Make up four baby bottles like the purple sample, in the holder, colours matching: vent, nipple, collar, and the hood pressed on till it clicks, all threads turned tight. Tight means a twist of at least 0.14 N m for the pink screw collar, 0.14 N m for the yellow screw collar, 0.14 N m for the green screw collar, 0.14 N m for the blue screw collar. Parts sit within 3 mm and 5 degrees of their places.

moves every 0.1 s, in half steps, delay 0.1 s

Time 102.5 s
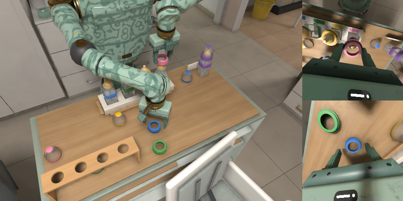C549 R503673367500600500405500531073e440611402 L512640426494599511589500546054e562576474

R498524502 L498528502
L497514507
R500502502 L495504511495500497500
L497502508485500492500
L498502502474500488500
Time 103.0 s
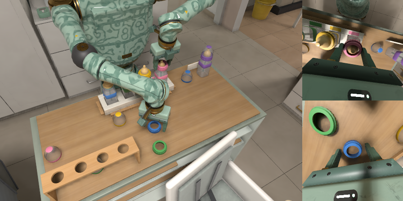C549 R503678367500600500405500531073e440614402 L512647427492598517589500545054e562580472

L500502500476500489500
R498498500500500498477 L502502502485500492500
R500500500 L502508502
L500510500
hold
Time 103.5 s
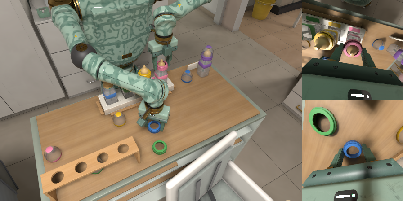C549 R502678367501600500405501531054e439614402 L512648427500600500589500545054e564579474

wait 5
L500502502
hold
hold
R494484503 L500502502500530500500
R487466508500496502500 L500502502500564498500
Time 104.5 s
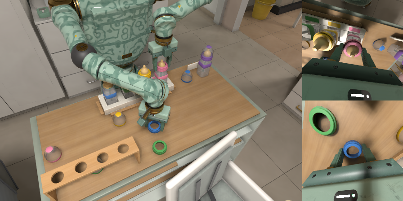C549 R503678368500600500405500531054e439614402 L512649427500600500590500543054e564579474

R463444524500482502500 L500502502500590498500
R441426541500470500500 L500502502500604500500
R424416549500466500500 L500502502500610498500
R419412554502464502500 L502502502500610498500
R419410556502462502500e409452487 L502502502500610498500
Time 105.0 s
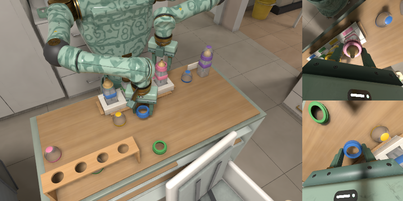C549 R489660376500600499400501509054e421605395 L511649427500600500590500456054e566588473

R421410556502460502500 L502502502500612498500
R419412554502460502500 L502502500498612498500e503548495
R419412554502462502500 L502502500498610498500
R421412554502462502500 L502502502500610498500
R425422551502462502500 L502502502500610498500
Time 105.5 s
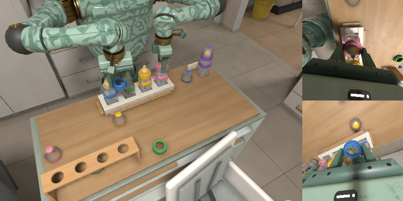C549 R468637391501600499404500474054e397592394 L512649427500600500508500400054e568599472

R439464541502470502500 L500504500500610498500e495548495
R458508530500480502500 L500504500500610498500
R480532515500490502500 L502504500500610500500
R495536505 L502504502500612500500e492546497
R500524500 L502504502498610498500
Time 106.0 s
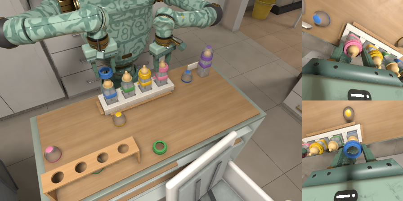C549 R456634399500600500411500455054e384588397 L511649427499600500419500442054e566610471

L502504502500610498500e493524497
R500498502 L502504502500610498500e498504500
L502504502500610498500e500500500
L504502501498610498500e498504500
L504502499497612496500e500502500
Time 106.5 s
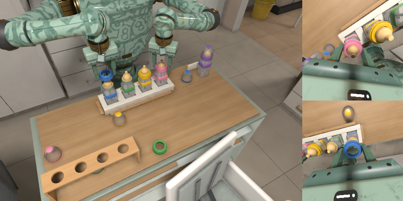C549 R456636399500600500411500455054e384590397 L511650427499600500409499541054e565616471

L502502500497610496500e500498500
L502502500497610496500
L504502499500610498500
R500500500 L504502499500606498500
L502502500498578498500
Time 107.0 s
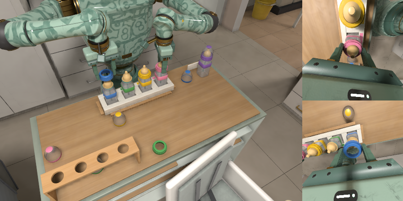C549 R456636399500600500411500455054e384590397 L512650427499600501488499599054e564619471

L500502500498548498500
L500502500500524498500
hold
hold
hold
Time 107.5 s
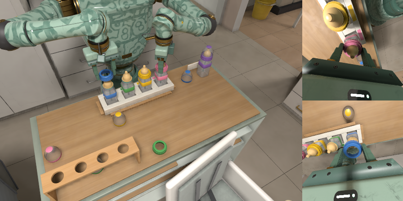C549 R456636399500600500411500455054e384590397 L512650427500600500520500598054e562622470

R500508502493500495500 L502502502500498500512
R498520502484500490500 L502502502500494500500
R496532503476500487500 L500502500500468500500
R497538505476500487500 L498498500500438500500
R499534504485500492500 L500498502500414500500
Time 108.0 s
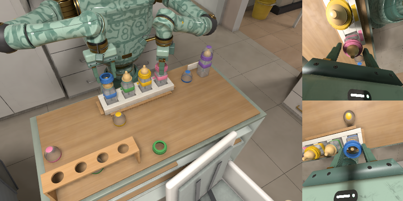C549 R456641399507599487411500455054e381593398 L512650427500600500504500600066e563622470

R500526502 L500498502500398500500e513470504
R503514495 L500498500500392500500
R505506491504500501500 L498498500500390502500
R503504493515500508500 L498500500500390502500
R502504498524500513500 L500500502500392500500
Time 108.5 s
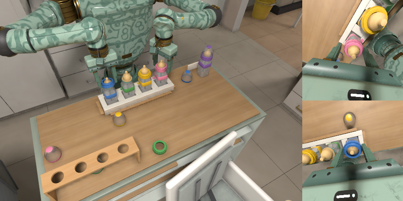C549 R456646398508599485411500455054e380596397 L512650427500600500419500559066e566612471

R500504502524500513500 L500498500502392500500
R499506504517500508500 L500498500500392502500e505464503
R499512504 L500498500500390502500
R498516502502498502500 L498500502500392500500
L498498500502392500500
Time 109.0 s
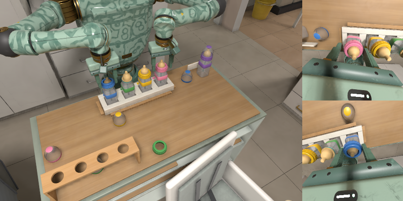C549 R456647399501600500411500455055e383596396 L512650427500600500408500461066e568601472

R500512500 L500500498502392502500
L500500498500390502500
L500498500500390500500
L500498500502392500500
L500500500502392502500
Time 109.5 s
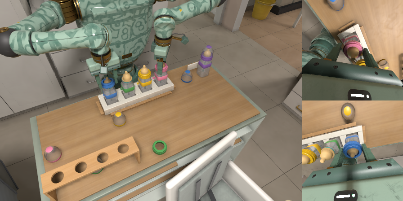C549 R456647399500600500411500454054e384596396 L512650427500600500487500401066e567589473

L500500500500392500500
R500510500 L500498500500390500500
L500498500500392500500
L498500500500392502500
L498500500502392502500
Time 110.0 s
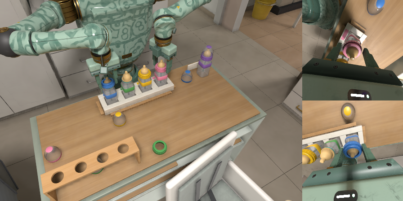C549 R456648399500600500411500454054e384596396 L512650427500600500578499437066e563578474

L500500500502390502500
L500500500500392500500
L500498500500392500500
L500498500500392500500
L500500500500390500500e480470505
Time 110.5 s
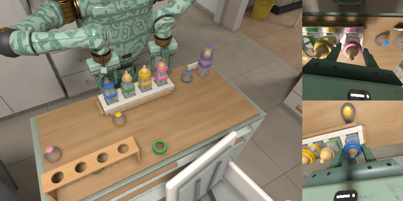C549 R456648399500600500411500454054e384596396 L512650427500600500594500535066e557567475

L500500500500392502500e488486502
L500500500500398502500e494490503
L500500498502422500500
L500500498502452500500
L500500500500478500500
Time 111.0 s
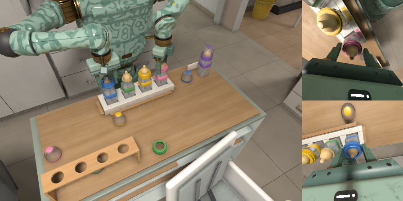C549 R456648399500600500411500454054e384596396 L512650427500600501534499594066e553561476

hold
hold
L500500498500500500500
R500506500 L500500498500500500485
R500496500
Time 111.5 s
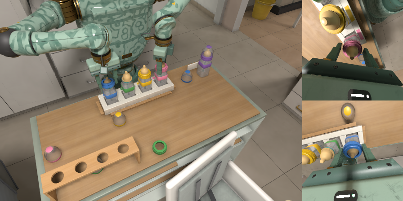C549 R456648399500600500411500454054e384596396 L512650427500600500528500596066e552560476

R500484500502500502500 L500498500
R500464500511500506500
R500450502522500511500
R500454502524500513500 L498500502500500500495
R500468502520500511500
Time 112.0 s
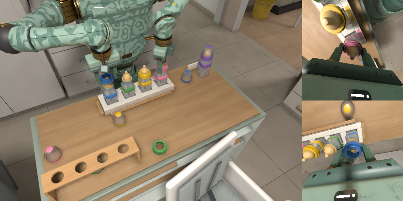C549 R456640399495599511411500454054e386592396 L512650427500600500528500596054e552560476

R500482502511500506500
L500498500
hold
hold
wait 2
R496520503484500490500 L500500502498530500500
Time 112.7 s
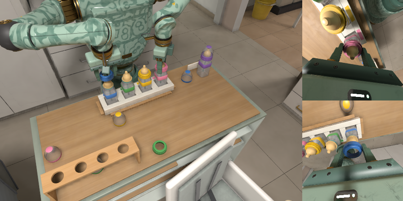C549 R456637399491598518411500454054e389589396 L512650427500600500528500596054e552560476

R496538503469500484500 L500500502498564500500
R496544503474500486500 L500498502498588500500
R500540502487500492500 L500498500500602500500
R504526497 L500500500500608500500
R505510491502500502500 L500500500500608500500
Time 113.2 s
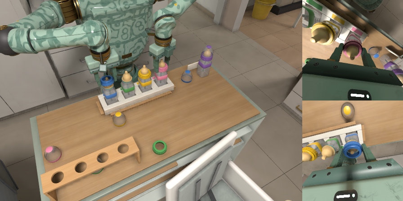C549 R456646399500600501411500454054e384595396 L512650427500600500578500562054e558567475

R503504493515500508500 L500500502498608498500
R500504500524500513500 L500500502498608498500
R499504504522500513500 L500500500500608498500
R499504506515500508500 L502500500500608498500
R499506504 L502500502500608498500
